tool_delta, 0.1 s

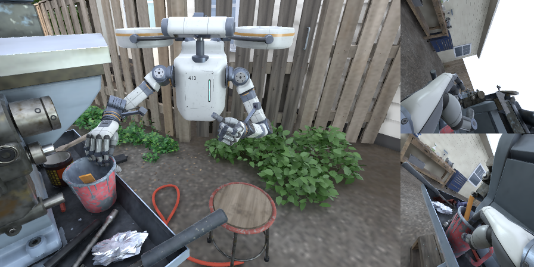R -291 395 547, 0 87 -50, -2 -50 -87, 0, tips 14 40 124, 20 58 125, 5 53 125, -12 52 122, -28 63 109. L 43 272 591, -83 -50 -24, -28 1 96, 30, tips 16 -16 107, 16 -78 107, 6 -44 74, -10 -40 66, -22 -39 60. Camera 1080, 0 48 88, 100 1 0

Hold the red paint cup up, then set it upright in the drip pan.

R500500499500500500500t498524488i500485493m500495498r500495498l498497499 L500500500500500500501t499500500i500500501m500500500r500500499l500500500
